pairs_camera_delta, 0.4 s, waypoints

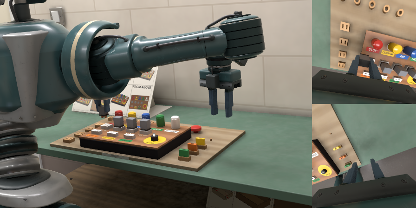R 186 21 1285, 8 96 25, 73 12 -68, 39. L -189 16 1623, 9 96 26, 83 7 -55, 27. Base. Camera 530, -9 -96 -26

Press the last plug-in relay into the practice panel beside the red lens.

R: position x=+0 y=+0 z=+0 | L: position x=+12 y=+15 z=-34 rotation rx=-0.2 ry=+0.0 rz=+0.0 grip=-7 | base forward=+0 left=+0 turn_left=+0.0
